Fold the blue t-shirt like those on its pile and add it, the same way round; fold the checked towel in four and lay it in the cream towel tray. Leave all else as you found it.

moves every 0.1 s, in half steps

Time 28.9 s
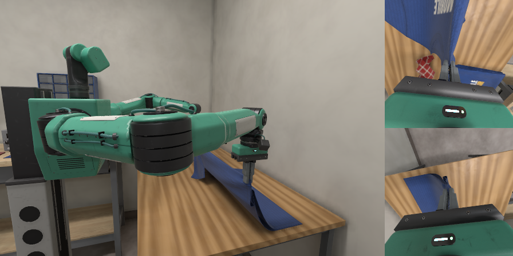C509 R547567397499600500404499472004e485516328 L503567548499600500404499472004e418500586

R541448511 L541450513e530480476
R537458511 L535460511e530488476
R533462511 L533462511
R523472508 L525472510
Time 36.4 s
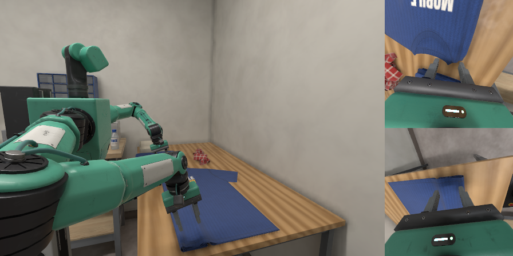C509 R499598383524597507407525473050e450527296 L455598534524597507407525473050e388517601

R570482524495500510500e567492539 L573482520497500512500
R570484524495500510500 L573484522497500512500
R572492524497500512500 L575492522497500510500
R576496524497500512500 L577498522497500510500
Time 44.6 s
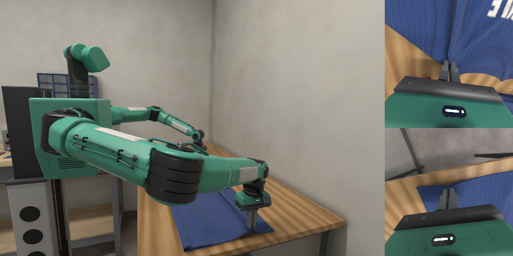C509 R551611399501600500404500472004e488533334 L508611549500600500404500472004e427523583

R477432490 L476434496e483462511
R477434492 L476434494
R477436490 L474436494
R473436490500500502500 L472436494
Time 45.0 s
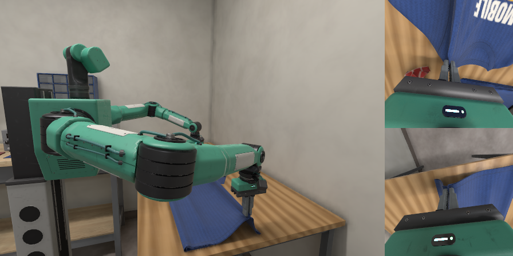C509 R547597397501600500404501472004e485528328 L503597548500600500404500472004e422516587

R469436492 L469438492
R467438491 L467440489
R465440489 L465440491e477472510
R463442489 L463440489e475470510
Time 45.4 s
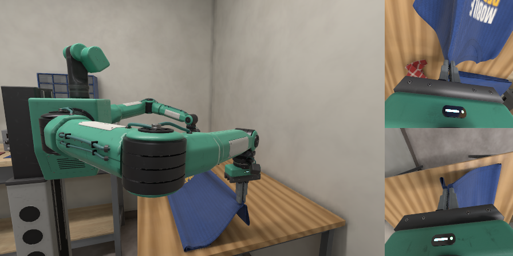C509 R540584395500600500404500472004e481523323 L496584546500600500404500472004e416510590

R459446489 L459444489e473472510
R457448487 L457448489
R455448486 L455448488
R453448486 L453450486
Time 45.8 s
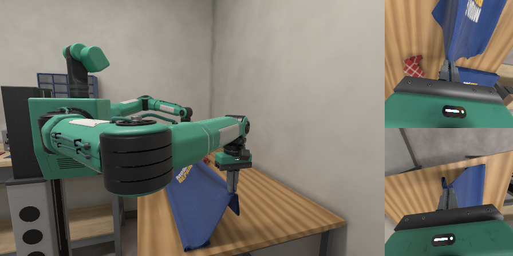C509 R532574393500600500404500472004e477519317 L488574544500600500404500472005e409505593

R449452486 L449454486
R447456486 L447456484
R445462484 L445460484
R441464481e472488474 L443464484e467486509
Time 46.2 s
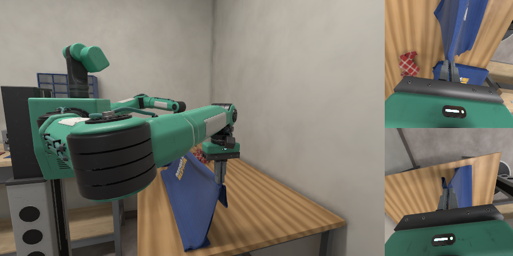C509 R520564389500600500404500472004e471517311 L475564540500600500404500472004e401502595

R439470481e470488474 L439470483e465488509
R437474481 L437474483e465494509
R435478483 L435480483e465498509
R437480483 L437482481
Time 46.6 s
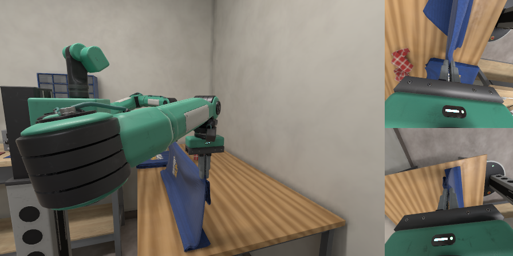C509 R506559385500600500404500472004e463516305 L462559537500600500404500472005e393500598

R441486483 L441486483
R449490484 L449488486
R461492489 L461492489
R473496492 L473496492
